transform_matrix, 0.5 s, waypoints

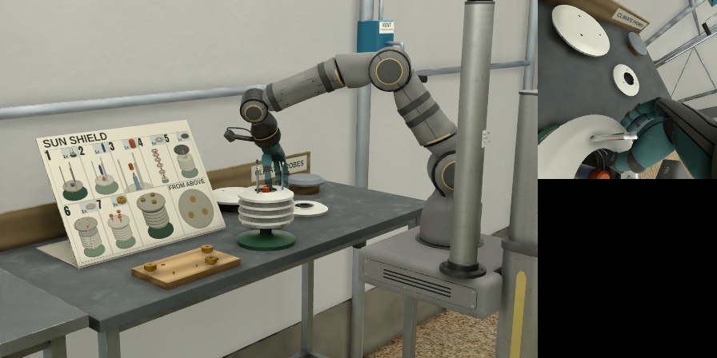R 440 167 968, -17 11 -98, 26 -95 -15, 40, tips 13 13 104, 20 66 105, 5 66 105. Base. Camera -687 1350 1355, 68 -70 -22, -72 -70 0
matrix: 0.952 0.257 -0.168 0.440 0.277 -0.955 0.109 0.167 -0.133 -0.150 -0.980 0.968; gripper: 0.040; thumb: 0.013 0.013 0.104; index: 0.020 0.066 0.105; middle: 0.005 0.066 0.105
base: 0.000 0.000 0.000

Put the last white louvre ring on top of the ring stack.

matrix: 0.952 0.257 -0.168 0.443 0.277 -0.955 0.109 0.162 -0.132 -0.151 -0.980 1.062; gripper: 0.043; thumb: 0.013 0.010 0.104; index: 0.020 0.067 0.105; middle: 0.005 0.068 0.105
